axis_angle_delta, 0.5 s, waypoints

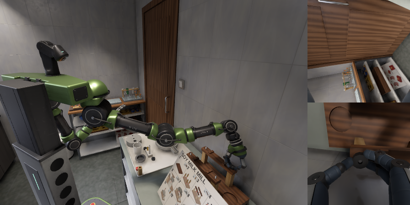R 379 -892 174, 1 1 -100, 46 89 1, 19, tips 0 -18 143, 12 17 145, -12 19 146. L 598 58 191, 90 -28 -33, -30 14 -94, 126, tips 0 103 127, 12 -102 129, -12 -102 129. Base. Camera -381 -786 805, 83 43 -36, 46 -89 -1

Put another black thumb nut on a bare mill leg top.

right position: 0.0 0.0 0.1; rotation: -0.27 0.10 -0.96 2.1; gripper: 2.2; thumb: 0.0 -0.2 0.0; index: 0.0 0.2 0.0; middle: 0.0 0.2 0.0
left position: 0.0 0.0 0.0; thumb: 0.0 0.0 0.0; index: 0.0 0.0 0.0; middle: 0.0 0.0 0.0
base: 0.0 0.0 0.0
